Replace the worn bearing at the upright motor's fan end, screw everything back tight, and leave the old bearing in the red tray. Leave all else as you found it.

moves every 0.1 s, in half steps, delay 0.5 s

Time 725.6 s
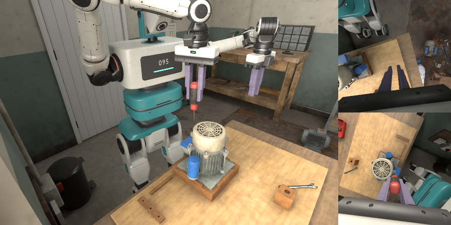C529 R522570403500600500413500549028e448488398 L590585442500600500581500558018e605538512

R499476502 L462470463467552523500
R499460502500498500500 L459468461462556522500
R498442499505490496500 L459466461459554520500
R501436496511480488500 L462464461454552516500
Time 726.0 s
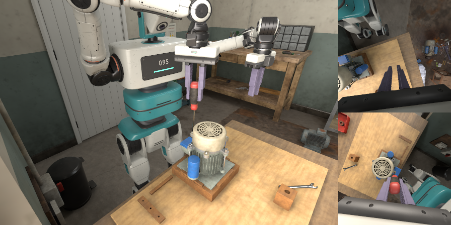C529 R522570403500600500410500543028e448488397 L588584440496600496585506552018e605538513

R506454485517464476500 L460464459451550514500
R513478475523450465500 L459464461449548513500
R518494468523446457500 L462462461447544509500
R519498469518446454500 L463462462442542506500e495514524
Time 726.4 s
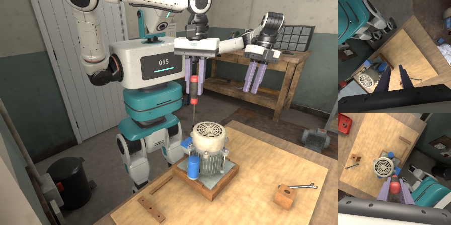C529 R522561403501600501408501540028e446488397 L580576432473593475595530509030e605542518

R518498471513448450500 L461462462439538503500
R516496470511450446500 L461464462439534503500
R516496467508452444500 L457474457446528501500
R516496467504454442500 L455486456454520499500
